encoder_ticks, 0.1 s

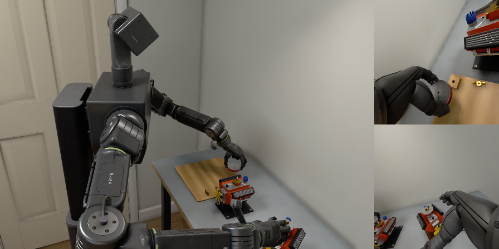R joints -38 79 25 108 134 -35 -1, 449 -327 274, 1 81 -58, 100 -1 1, 81, tips 12 -21 97, 17 101 98, 3 101 98, -11 101 96, -23 96 79. L joints 17 52 -40 111 28 -57 37, 480 239 82, 1 1 -100, -98 19 0, 52, tips 13 -7 105, 20 -72 106, 5 -72 105, -8 -34 48, -18 -34 43. Torso joints 816. Base. Camera 206 -1035 940, 4 89 -45, 100 -4 2
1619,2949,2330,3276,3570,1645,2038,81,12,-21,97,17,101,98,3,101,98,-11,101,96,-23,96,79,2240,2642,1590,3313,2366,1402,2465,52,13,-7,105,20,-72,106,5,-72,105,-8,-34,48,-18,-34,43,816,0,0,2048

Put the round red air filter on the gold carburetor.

1619,2949,2330,3276,3570,1645,2038,81,12,-21,98,17,100,98,3,100,99,-11,101,95,-24,98,78,2290,2631,1573,3374,2413,1346,2419,37,13,-19,104,20,-66,106,5,-64,104,-9,-35,47,-18,-35,43,816,0,0,2048
